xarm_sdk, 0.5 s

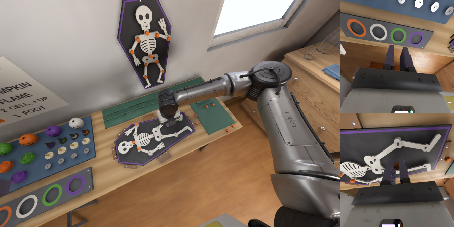R 459 -94 64, -1 -1 -100, 8 -100 1, 13. L 358 481 180, 0 0 -100, 9 -100 0, 18. Camera 222 -21 590, 46 -16 -87, -32 -95 0
right.set_servo_cartesian([459.1, -94.0, 63.8, 179.5, 0.5, 4.7])
right.set_gripper_position(120)
left.set_servo_cartesian([358.0, 480.6, 179.8, 180.0, 0.0, 5.4])
left.set_gripper_position(161)

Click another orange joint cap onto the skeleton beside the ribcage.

right.set_servo_cartesian([462.0, 51.2, 62.9, 179.7, 0.3, 4.7])
right.set_gripper_position(2)
left.set_servo_cartesian([357.9, 480.9, 178.8, 180.0, 0.0, 5.4])
